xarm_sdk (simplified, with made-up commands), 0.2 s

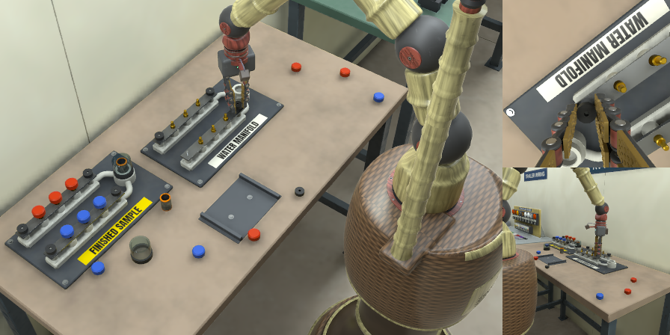R 619 35 961, -1 0 -100, 48 88 0, 23. Base. Camera -358 1042 2297, 44 -48 -76, -74 -67 0
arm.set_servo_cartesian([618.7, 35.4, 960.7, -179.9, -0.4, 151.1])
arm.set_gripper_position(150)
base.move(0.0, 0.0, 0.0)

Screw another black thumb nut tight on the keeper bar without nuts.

arm.set_servo_cartesian([619.7, 34.7, 960.2, -179.8, -0.3, 123.0])
arm.set_gripper_position(0)
